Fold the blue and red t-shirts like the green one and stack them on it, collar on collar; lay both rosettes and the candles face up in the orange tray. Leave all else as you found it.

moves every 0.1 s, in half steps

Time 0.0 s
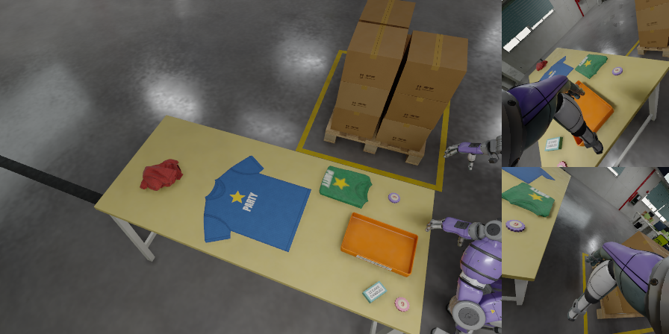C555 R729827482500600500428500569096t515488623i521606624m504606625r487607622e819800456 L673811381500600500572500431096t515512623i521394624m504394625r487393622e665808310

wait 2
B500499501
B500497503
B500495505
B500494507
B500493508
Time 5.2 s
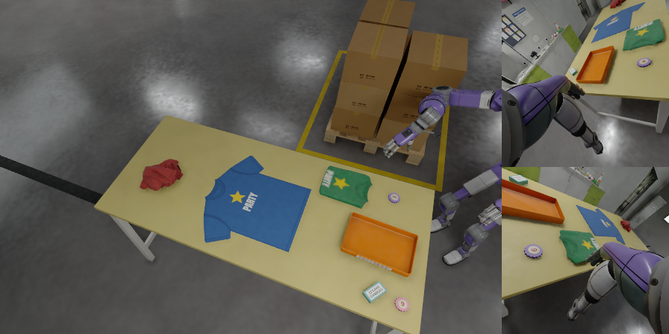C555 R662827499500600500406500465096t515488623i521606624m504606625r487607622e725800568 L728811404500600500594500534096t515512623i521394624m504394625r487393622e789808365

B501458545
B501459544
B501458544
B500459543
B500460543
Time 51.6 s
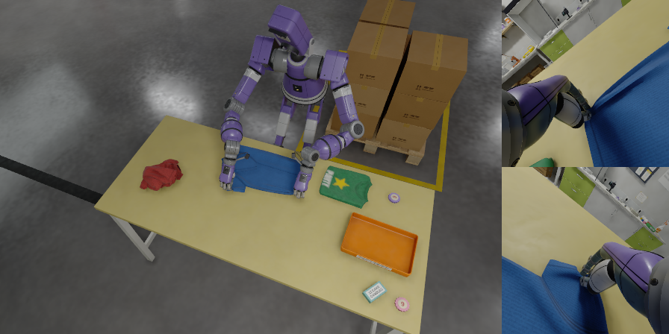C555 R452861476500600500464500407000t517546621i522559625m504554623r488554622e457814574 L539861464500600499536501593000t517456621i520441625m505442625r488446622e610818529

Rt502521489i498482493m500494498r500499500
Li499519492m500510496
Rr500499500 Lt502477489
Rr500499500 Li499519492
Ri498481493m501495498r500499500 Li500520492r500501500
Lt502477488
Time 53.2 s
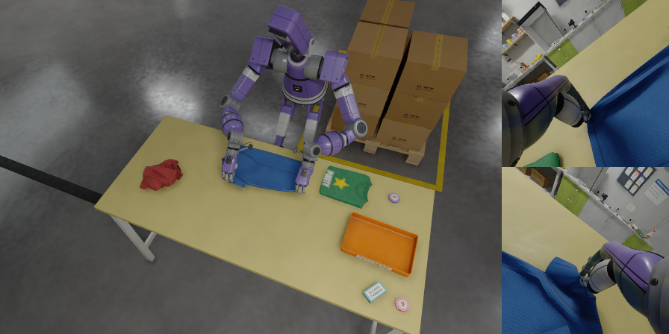C555 R454851484496599490464489407000t517546621i522558626m505553624r488551622e451817584 L540856466496599490536510593000t515456622i516443626m503444625r488449622e615819532

R512470533490500503500 L503490510490500503500m501510495
R514472535490500503500 L503492512490500503500
R514474535492500504500 L503490510492500506500i504521491
R514476537492500504500 L503492510492500504500
R514478537492500504500 L504492508490500503500
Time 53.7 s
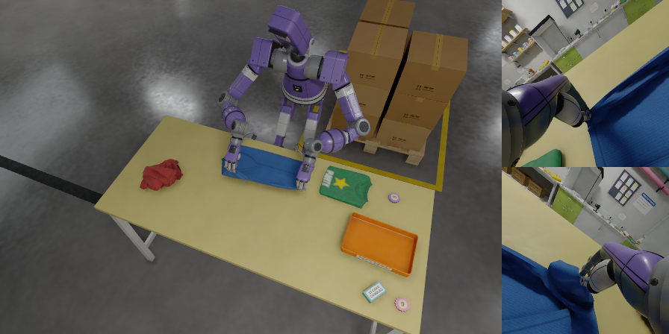C555 R458844493492598481465480409000t517546621i522558626m505553624r488551622e447819593 L541853469493598482535520591000t516456622i516443626m503444625r488450622e619820535

R516480537492500504500 L503496510490500503500
R514482535492500502500 L505498510492500504500
R510486529494500502500 L504500508494500502500
R507492520 L502500504496500502500t503475487
hold
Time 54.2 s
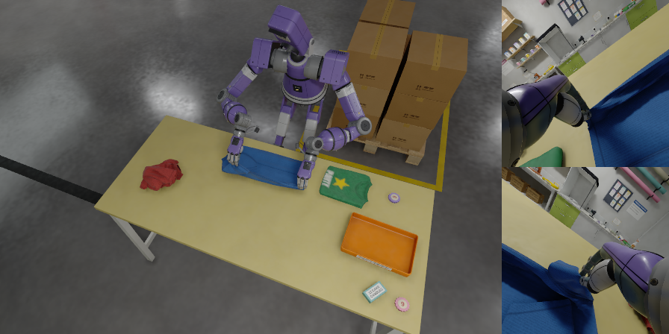C555 R461840500491597476465474410000t517546621i522558626m505553624r488551622e445821600 L542853470491597476535526590000t517455622i516442626m503445625r488450622e622821538

R502500502500500500500
hold
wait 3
R502500508498500502500 L502500502498500500500
R505500516494500502500 L502500506494500502500
R510502527490498503500e492504534 L504502508490500503500
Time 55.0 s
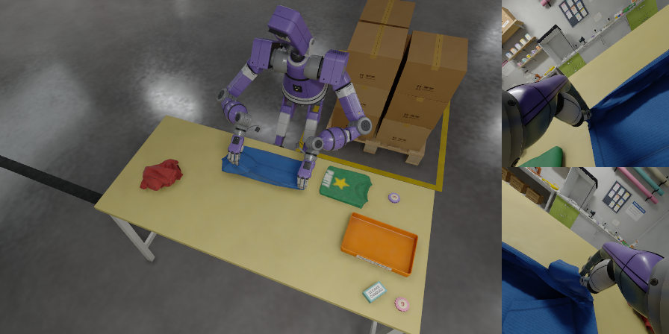C555 R461840501490596474465472410000t517546621i522558626m505553624r488551622e445821603 L542853471490596474535528590000t517455622i516442626m503445625r488450622e623822539

R514504535488500505500e494506542 L505502510488500505500
R516508537488500505500 L505502512488500505500
R516510537488500505500 L505502512486500505500
R514510537488500505500 L505504512486500505500
R514512537486500505500 L505504512488500505500e515506521
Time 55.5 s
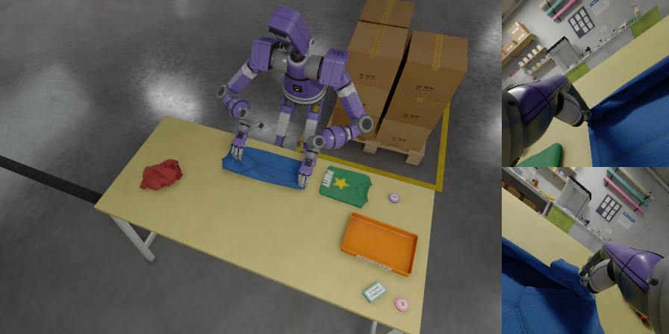C555 R465842510485592463467461414000t517546621i522558626m505553624r488551622e444824614 L543853473486592463533540586000t517455622i516442626m503445625r488450622e626824545

R514514537488500505500 L505504512488500505500e513506521
R514516535488500505500 L503504514488500505500e511508523
R512516535488500503500 L503504514488500505500
R512518535488500503500 L505506512488500503500
R512522533490500505500 L505508512488500503500
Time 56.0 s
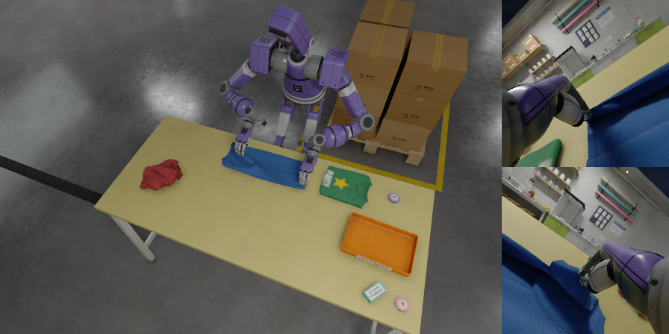C555 R468845519482586453469450419000t517546621i522558626m505553624r488551622e446826627 L544854476482587453531550581000t517455622i516442626m503446625r488450622e629826551

R512524531490500505500 L505508512490500503500
R512526529490500503500 L503508512490500505500
R510528527490500503500 L503510512490500505500
R511530525492500504500 L505512512490500503500
R509532525492500504500e514502531 L505512510492500502500
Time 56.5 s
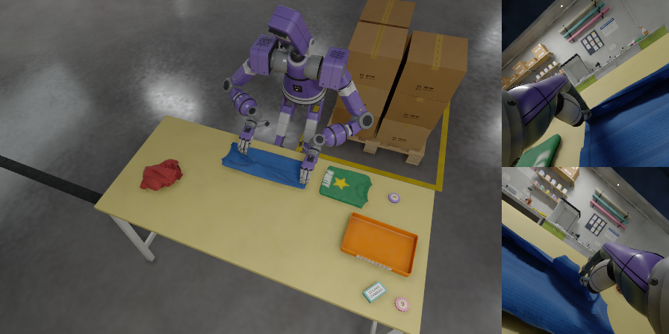C555 R471852526479581446471442424000t517546621i522558626m505553624r488551622e451828638 L545856479478581445530559575000t518455622i516442626m503446625r488450622e630829558

R507526518494500502500 L504508508494498502500
R505520514496500502500m500494497 L502506506496500502500
R504508508t501516493i498485494m500496498r500501500 L502504506498500502500t500483492i504517493m501506497r500498500
R502502506t499500500i498494498m500502501r500505500 L504500504t499497499i504509497m501501499r500494500
R500498504t498489502i499500499m500506501r500508500 L502498504t497509502i503499499m501495500r500490500
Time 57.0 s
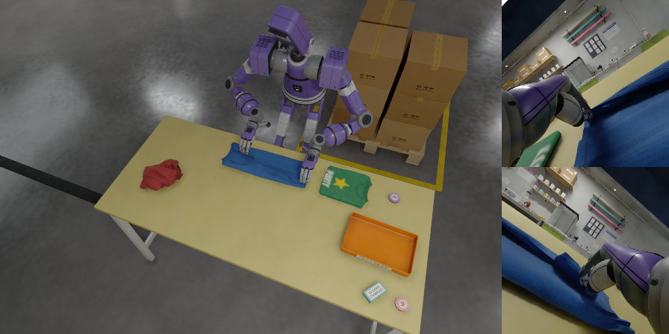C555 R472856530478579443472439426000t517546622i522559626m504553624r488553622e453828642 L546857481478579443528562574000t520456622i520443626m504446624r488448622e631830562

R500498504t498488503i499500500r500506500 L502498504t495509502i501500499m500496501r500493500
R502498504t498485502i500505500m499508501r500507500 L502498504t495513502i501494500m500492501r500493500
R502498504t500493501i500503500m500504501r500503500 L502498504t498506501i501497501m500497501r500497500
R502498504t500494500i500505500m500505500r500506500 L502498504t500506500i500494500m500494500r500494500
R502498504t500499500i500502500m500502500r500503500 L502498504t501501500i500499500m500499500r500498500
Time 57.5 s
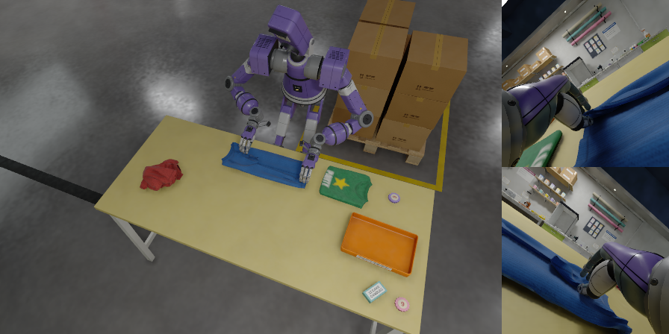C555 R473855531478579443472439426017t515530624i521562625m504562625r488562622e453828643 L546857482478579443528561574015t514469625i521438626m504438626r488438622e631830562

R502498504t500496500i500506500m500505500r500505500 L502498504t501505500i500494500m500495500r500494500
R502498504i500504500 L502498504t500504500m500496500
Lr500497500
Rr500501500
R500500500
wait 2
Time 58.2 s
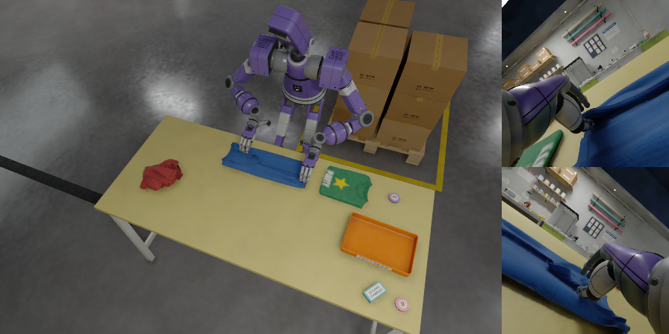C555 R473855532478579443472439426025t515527624i521567625m504567625r488568622e453828643 L547856483478579443528561574026t515474625i521432626m504433625r488432622e632830563

R500496502504500496500t500499500i500501500m500501500r500501500 L502496506502500498500t500501500m500499500r500499500
R502492506512500495500t500497500i500502500m500502500r500502500 L505492512506500498500t500502500i500499500m500498500r500498500
R502486508520500493500i500502500r500502500 L507486520510500497500i500498500
R499482510527500490500i500502500m500502500r500502500 L509482523514500495500t500502500
R496476508529500490500t500498500i500502500m500502500r500502500 L507476520518500493500t500502500i500498500m500498500r500498500
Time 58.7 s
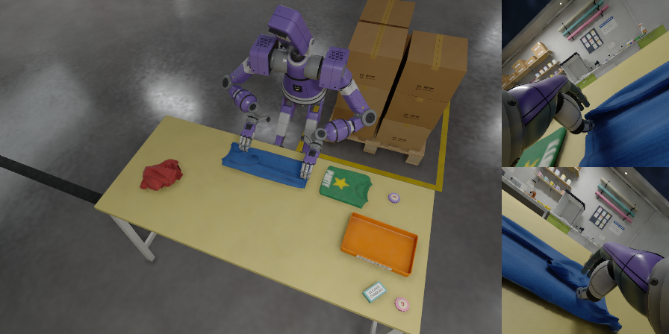C555 R473852534483588456468453418031t515524624i521570625m504570625r488570622e449825640 L548853487480584450530554578030t515476625i521431626m504431625r488430622e635827561

R494472504531500488500t500498500i500503500m500502500r500503500 L507470514521500491500
R488468499531500488500i500502500m500502500r500502500 L505464510523500491500t500502500i500498500m500498500r500498500e507470454
R480462499529500490500t501498500i500502500m500502500r500502500 L504460506525500489500t500502500
R474458496529500490500 L504456504527500490500t500502500i500498500m500498500r500498500
R468454496529500490500t500498500i500501500m500502500r500501500e463464452 L504452502529500490500
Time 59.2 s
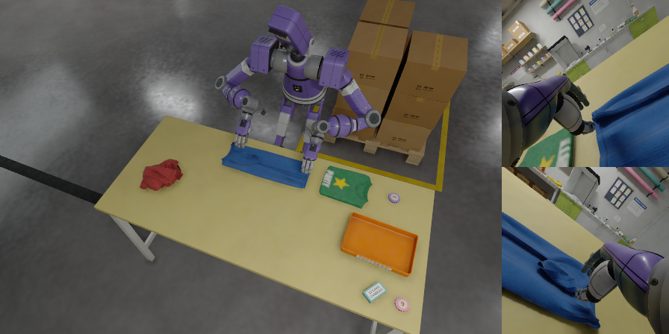C555 R469843535492598481465479409036t515521624i521573625m504573625r488573622e441820629 L550843490488594469534533588035t515478625i521428626m504428625r488427622e636820550

R466456494525500489500i500501500m500501500 L504454502527500490500t500502500i500498500m500498500r500498500
R464456494521500491500m500501500r500501500 L504452500525500489500
R464458492518500493500t500499500 L504454500523500491500
R462458492516500493500i500501500 L504456498523500491500
R463458490514500495500 L504460496523500491500
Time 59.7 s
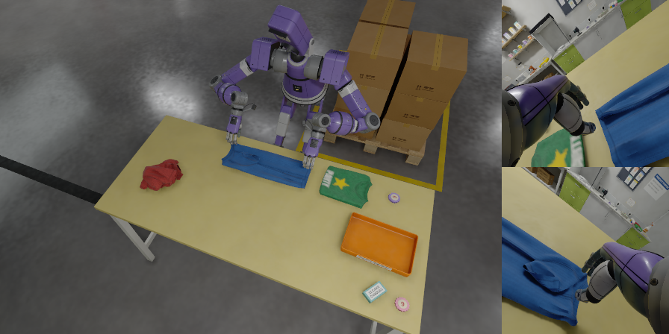C555 R459832534499600498464498407039t515520624i521574625m504574625r488574622e434811620 L551832491497599490536511593038t514480624i521426626m504426626r488426622e631815538

R463460490512500495500 L502460496520500493500
R463462488512500495500 L502460496520500493500
R463462488510500497500 L502460496518500493500
R471468490508500498500 L502468496516500493500
R478476493506500498500 L502478498512500495500
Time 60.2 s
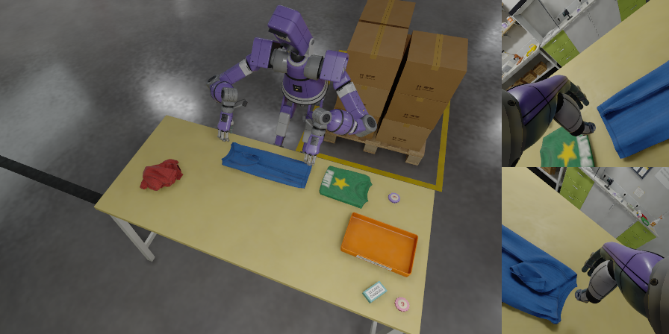C555 R451822531503600508464508407039t515520624i521574625m504574625r488574622e431806613 L552823491503600507536493593038t514480624i521426626m504426626r488426622e623810529

R488488495 L500488500
hold
L500500500
hold
hold
B500502500
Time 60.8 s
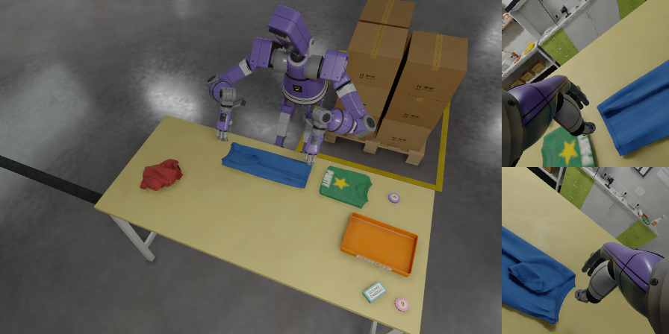C555 R450821531503600508464509407039t515520624i521574625m504574625r488574622e431805612 L552821491503600508536491593038t514480624i521426626m504426626r488426622e622809528

B500506500
B500510500
B501514500
B501519501
B502523501
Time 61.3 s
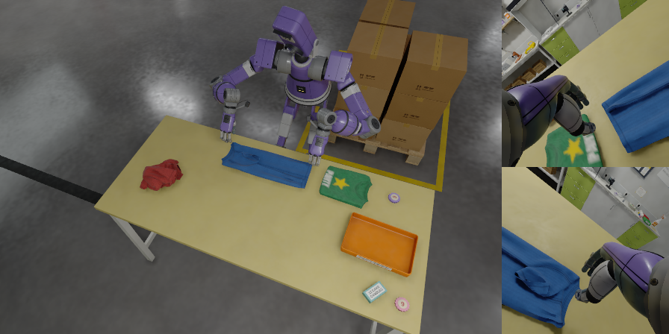C555 R456822528503600508464509407039t515520624i521574625m504574625r488574622e436805609 L559821488503600508536491593038t514480624i521426626m504426626r488426622e628809525

B502526501
B502529501
B502532501
B502534501
B502535501
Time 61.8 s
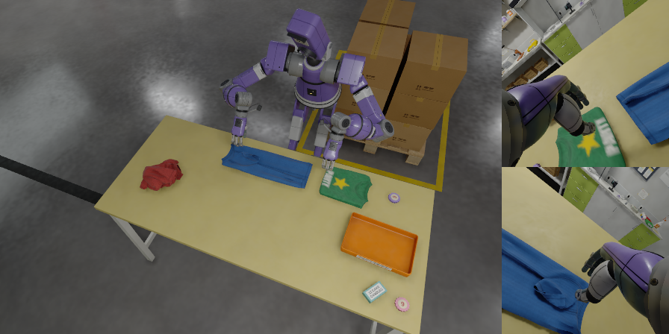C555 R471821520503600508465509407039t515520624i521574625m504574625r488574622e450805602 L574821481503600508535491593038t514480624i521426626m504426626r488426622e642809519

B502538501
B503539501
B503540501
B503540501
B502539501
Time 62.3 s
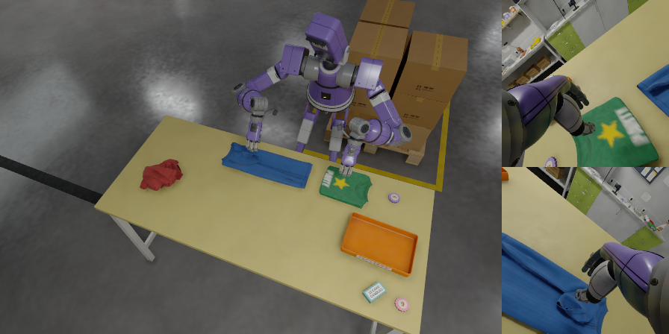C555 R490821511503600508465509407039t515520624i521574625m504574625r488574622e468805593 L593822472503600508535491593038t514480624i521426626m504426626r488426622e661809510

B502539501
B502537501
B503536501
B502534501
B502531501
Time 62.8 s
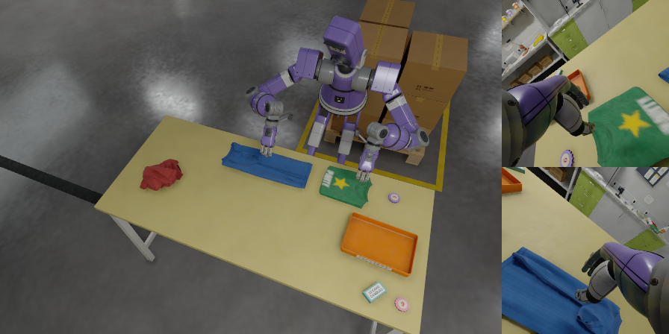C555 R507821503503600508465509407039t515520624i521574625m504574625r488574622e486805584 L610822464503600508535491593038t514480624i521426626m504426626r488426622e678809503

B502528500
B502524500
B501521501
B501518501
B501514500
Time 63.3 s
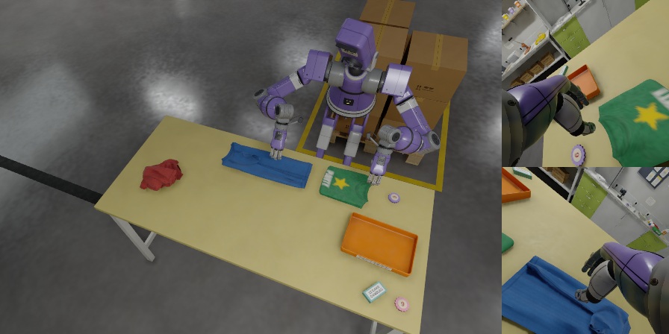C555 R518821498503600508465509407039t515520624i521574625m504574625r488574622e497805579 L621821459503600508534491594038t514480624i521426626m504426626r488426622e690809498

B501509500
B500505500
hold
hold
hold
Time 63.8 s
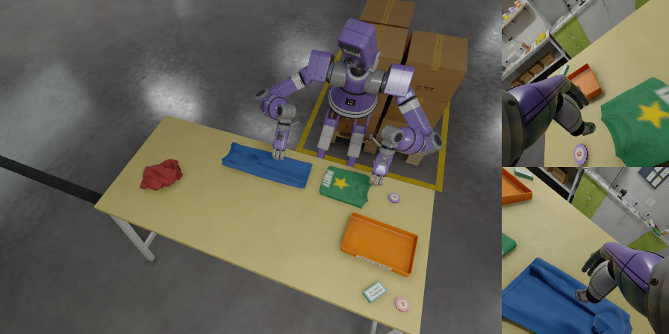C555 R520821497503600508465509407039t515520624i521574625m504574625r488574622e500805578 L623821459503600508534491593038t514480624i521426626m504426626r488426622e692809497

hold
hold
hold
R504500506500494500500 L492500500500506500500
R507500514498488500500 L482500499498514500500
R509502523496480502500 L470502500496522502500
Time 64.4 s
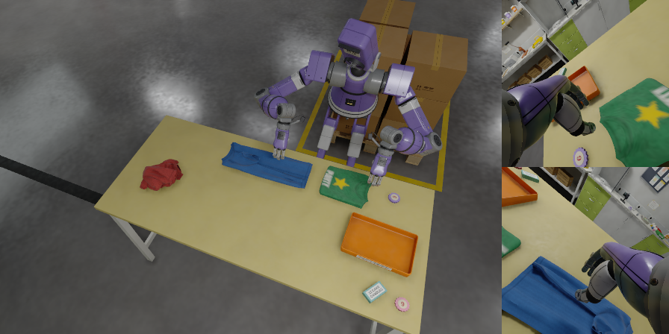C555 R521821499502600508471508405039t515520624i521574625m504574625r488574622e499804580 L620822459504600507540492591038t514480624i521426626m504426626r488426622e691809496

R512504529496472502500 L460502502496528502500
R516506531496470500500 L456504501496530502500
R516506529496470500500 L454504501498530502500
R517508525496470500500 L454506501498530504500
R517510523496470500500 L454508503498530504500
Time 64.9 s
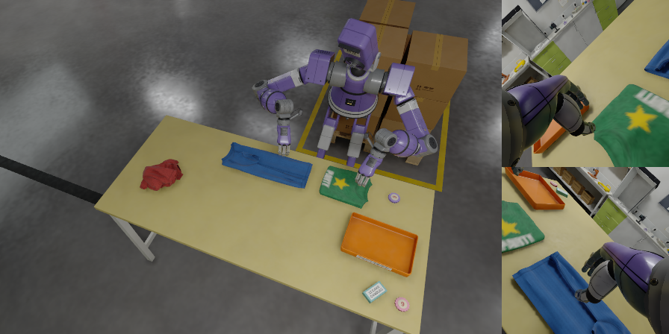C555 R525823506500600504498504400039t515520624i521574625m504574625r488574622e497801592 L609823459503600503564495577038t514480624i521426626m504426626r488426622e686810494

R517512523498472500500 L454510505496530504500
R517512523498470500500 L450508507498532504500
R517514519498470498500 L449510509498532502500
R517516517498470498500 L449510509498530502500
R517516515498470498500 L449514509498530502500
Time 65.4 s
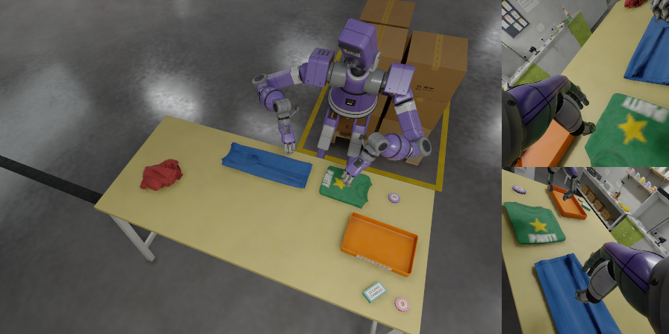C555 R529827511499600502525502403039t515520624i521574625m504574625r488574622e496797600 L595825461502600501583498556038t514480624i521426626m504426626r488426622e679812492

R517516513498470498500 L449512511498530504500
R518518509498470500500 L447514513500532504500
R518518507498470500500 L449514513500530502500
R518520505498470498500 L449516517500530500500
R518520503500470498500 L447516519500532500500
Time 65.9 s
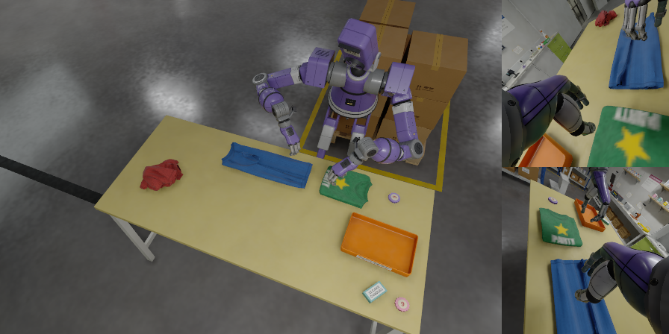C555 R534832513500600500550500414039t515520624i521574625m504574625r488574622e497798602 L582829465501600500595499531038t514480624i521426626m504426626r488426622e670813491

R518520499500470500500 L445516519500532502500
R518520497500468500500 L445520519500532502500
R522524495500468500500 L445526523500530500500
R526528494500470500500 L441528523500530500500
R531530492500470500500 L441532523500530500500
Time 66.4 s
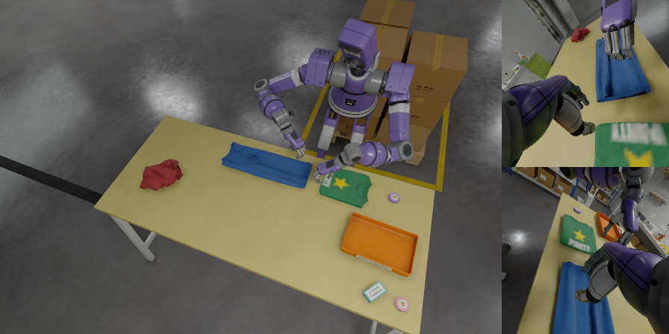C555 R540838512500600500572500431039t515520624i521574625m504574625r488574622e499804596 L567835470501600500600499503038t514480624i521426626m504426626r488426622e657813490

R533532490500470500500 L438536524500530502500
R537534488500468500500 L436540524500532502500
R537536488500470500500 L438542524500530500500
R539538486500470500500 L434544526498530500500
R539538486500470500500 L436544526500530502500
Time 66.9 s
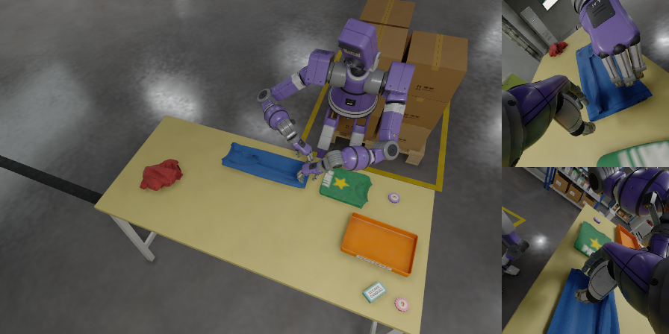C555 R550847509500600500589500454039t515520624i521574625m504574625r488574622e503812587 L550847477500600500597500474038t514480624i521426626m504426626r488426622e642813492

R533532488500474500500 L447538521500524502500
R523522491500482500500 L463526514500518500500
R512510495 L479514509
R506504498500498500500
hold
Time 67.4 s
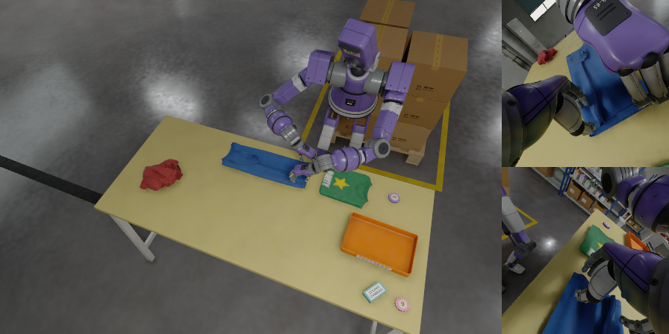C555 R554851507500600500593500464039t515520624i521574625m504574625r488574622e507816581 L543851480500600500593500464038t514480624i521426626m504426626r488426622e632812494

hold
R498504502 L500504500
R498510502 L498510500
R498516500 L498516500
R500520500 L498520498
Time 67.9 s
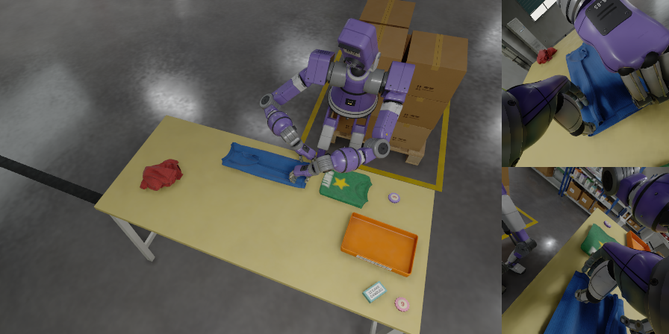C555 R554854507500600500593500464039t515520624i521574625m504574625r488574622e507817582 L543854480500600500593500464038t514480624i521426626m504426626r488426622e632813495

R500522500 L498522498
R498522500 L496522500
R498522500 L496522500
R498522500 L498522500
R500518500 L498518498
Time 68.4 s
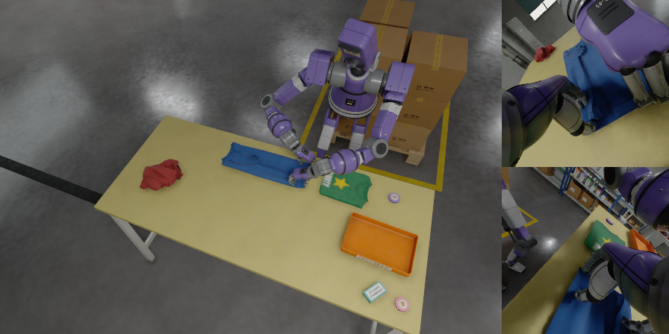C555 R553859507500600500593500464039t515520624i521574625m504574625r488574622e508818583 L542859479500600500593500464038t514480624i521426626m504426626r488426622e631814496

R500512500 L498512500
R500508500m500501500 L500508500i500499500
Lt501501500m500499500
Rt500502500i500499500m500499501r500499500 Lt501498500i500501500m500501500r500503500
R498506500t500506499i500497499r500495500 Lr500501500
Rt501512498i500494499m500498500 Lt500496500i500502500r500505500
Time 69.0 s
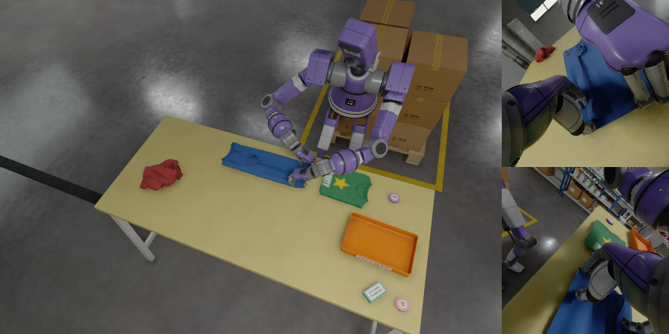C555 R554860507500600499593500464035t515522624i521572625m504572625r488571622e508819583 L542860479500600500593500464036t515479624i521428625m504427625r488427622e631814497

Rt501515497i499492499m500497500r500496500 Lt501492498i500504499m500502499r500505500
Rt501514497i499492499m500496499r500497500 Lt501491498i500505499m500503499r500505500
Rt501512497i500493499m500495500r500496500 Lt501487497i500508499m500504499
Ri500494499m500496500r500496500 Lt501487497i500508498m500504499
Rt500503500r500496500 Lt501482494i499512497m500506499r500502500
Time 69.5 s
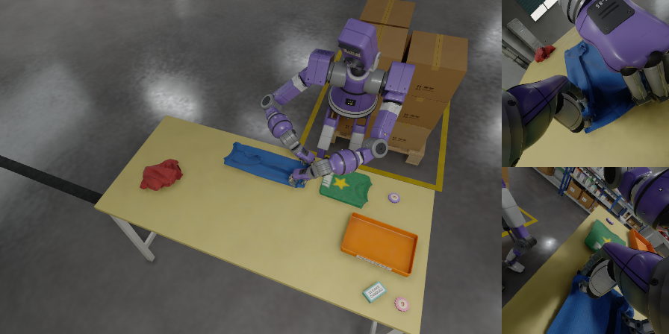C555 R553860507500600499593500464010t517539620i521561623m504567624r488565622e508819583 L542860479500600500593500464013t516463621i521436623m504432624r488433622e631815497

Rt500502500m500497500r500497500 Lt501485495i499511497m500506499r500503500
Rt500501500r500497500 Lt501491497m500505499r500504500
Rt500503499i500498500m500496500r500497500 Lt501492498i500508499m500504500r500504500
Rt500505499i500496500 Lm500504500r500504500
Rt500508498i500495499m500496500 Lt501489496i500511497m500504499
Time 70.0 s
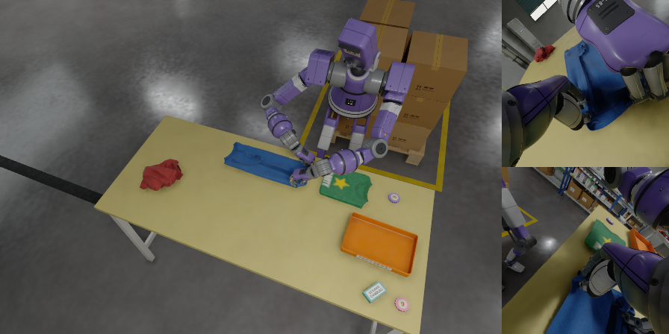C555 R553860507500600500593500464004t516541621i521558623m504563623r488561622e508819583 L542860479500600500593500464004t516458620i521439624m504439623r488439622e631815497

Rt501513495i500492497m500495499r500498500 Li500511497m500505499r500503500
Rt501515494i500490497m500493499r500497500
Lt501487495i499512496m500504499r500502500
Rt502516493i499488496m500495499r500498500 Lt502483493i499515495m500505498r500502500
Rt502518492i499487495m500494499r500497500 Lt502481491i499516494m501506498
Rt502519491i499486495 Lt502480491i500517494m501507498r500502500
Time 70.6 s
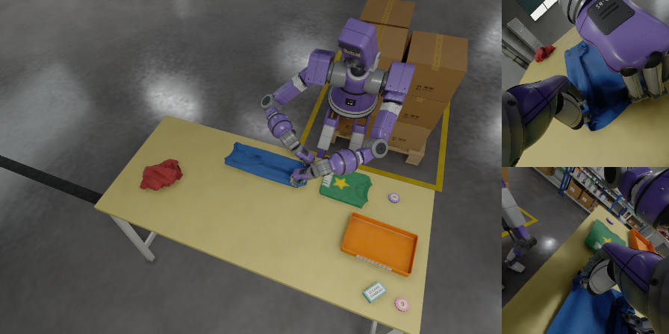C555 R554860507500600500593500464000t516544621i521558624m504558623r487557622e508819583 L542860479500600500593500464002t516457621i521439625m504441624r488443622e631814497

Rt502520490i499485494m500493498r500497499 Lt502480490
Ri499484494 Lt502479490i499518493
Rt503521490m501493498r500498500 Li498519493m500507497r500501500
Lr500501500
Rt503522489i498484493m501493497r500498500 Lt502478489m500507497
Ri498483493m500492497 L500506498m500507497r500501500
hold
Lr500501500
Rt503523489r500499500 Li499520492
Lm501507497
Rm501492497r500499500
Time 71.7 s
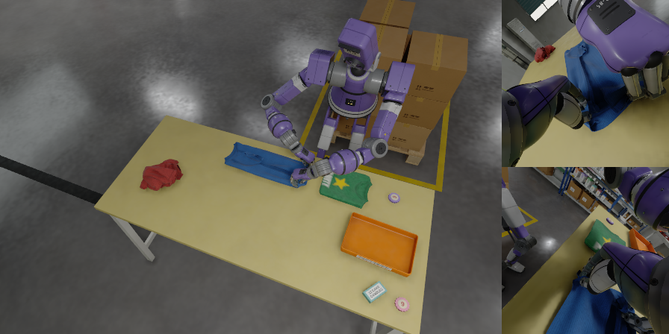C555 R554860507500600499593500464000t516545622i521557625m504557624r487553622e508819583 L542860479500600500593500464001t517457621i521439625m505442624r488446622e630814497

Rt503523488i499482492r500499500
hold
R500504500 L502504498
R500494500m500491497 L502494498
R502480500 L504480498
R506462498r500499500 L506462496m500507497
R510448497t503523488 L510448495
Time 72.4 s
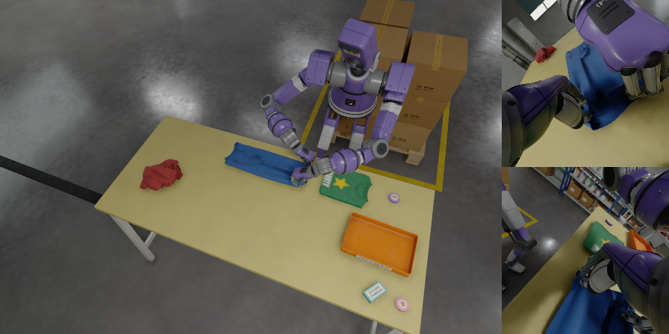C555 R554856507500600500593500464000t516545622i523556625m504555625r487552622e508818582 L543856479500600500593500464001t517457621i521439625m505443624r488446622e631814496

R516446495i497482493 L516444495m500507497
R521446491 L520446493t502477489
R527450492m501492496r500499500 L527450492r500501500
R531452490t504524488i497482492m501491496 L531452490m500507497
R535456490 L535456488i499521492m500508497
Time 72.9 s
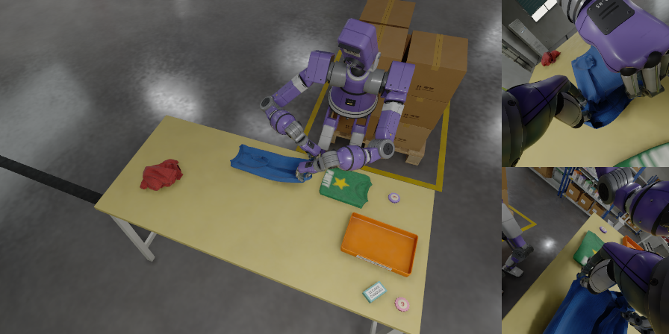C555 R560842505500600500593500464000t516545622i523555625m505555625r487551622e507816575 L549842477500600500593500464000t517456621i521439626m504443624r488446622e637810491

R535460490 L535460488i499522492e529484482
R529470490r500499500 L529470490t502478489r500501500
R522478493t503524487 L523480491
R512490497 L510490497t502477489i501523491m501508497r500501500
L502496498500500500500
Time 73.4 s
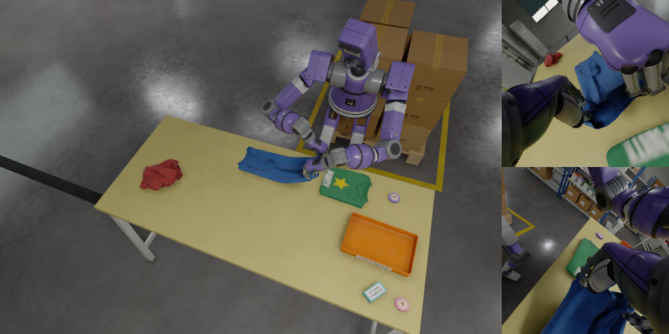C555 R567835503500600500593500464000t516545622i524555625m505556625r487550622e509815567 L555835475500600500593500464000t518456622i521439626m504444625r488448622e642808488

R500500500 Lt501476488m500508496r500501500
hold
Lt500475487m500509495r500501500
hold
Lm501508496
hold
R500498500 L502500500
R506490498 L506492498
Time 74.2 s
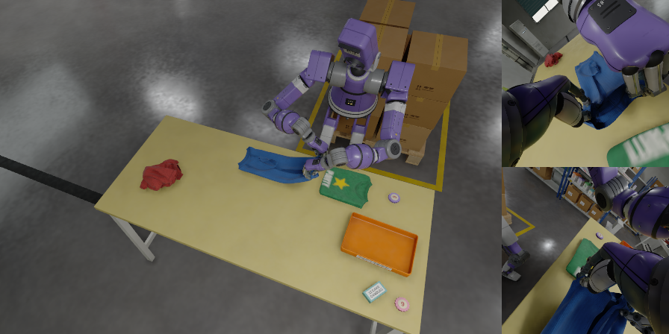C555 R567835503500600500593500464000t516545622i524555625m505556625r487550622e509815567 L555835475500600500593500464000t517457622i526441626m504445625r488449622e642808488

R512480495 L512482495
R522470493 L521470491
R529464492 L529462490
R533462492 L531460488
R535462490 L533462488
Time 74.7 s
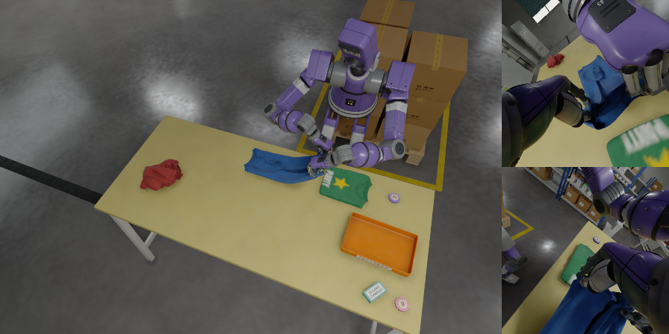C555 R572827501500600500593500464000t516545622i524555625m505556625r487550622e512814560 L561827473500600500593500464000t517457622i526441626m504445625r488449622e646805486

R535464490 L535464488
R537468490 L537468486
R539470488 L537470486
R543472486 L539470484
R543476486 L543476484
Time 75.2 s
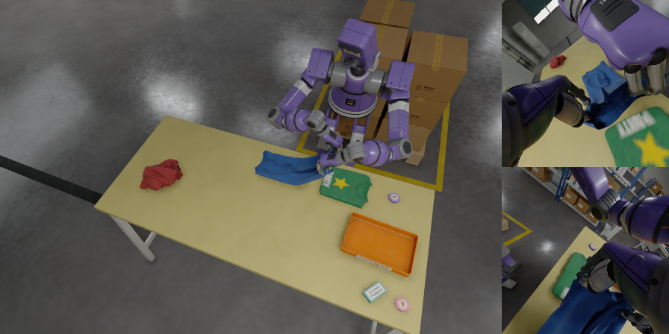C555 R582819498500600500593500464000t516545622i524555625m505556625r487550622e517811548 L570819469500600500593500464000t517457622i526441626m504445625r488449622e652802484

R545480487 L545480485
R545484485 L545486483
R547490483 L545490483
R547496483 L547496483
R545502483 L547504481
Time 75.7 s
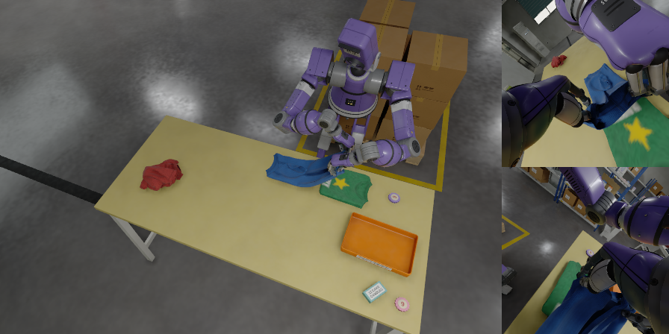C555 R594815494500600500593500464000t516545622i524555625m505556625r487550622e525810538 L582815465500600500593500464000t517457622i526441626m504445625r488449622e661801483

R545514485 L545514483
R543524484 L541524484
R539528486 L537530486
R535532486 L535532486
R535536488 L535536486
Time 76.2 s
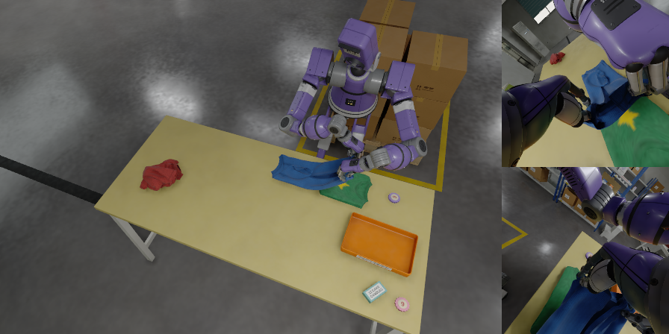C555 R605821490500600500593500464000t516545622i524555625m505556625r487550622e532812534 L593821460500600500593500464000t517457622i526441626m504445625r488449622e670804485

R533538488 L533536486
R531538488 L531538488
R531538488 L531540488
R529540490 L529540490
R527540490 L529542490
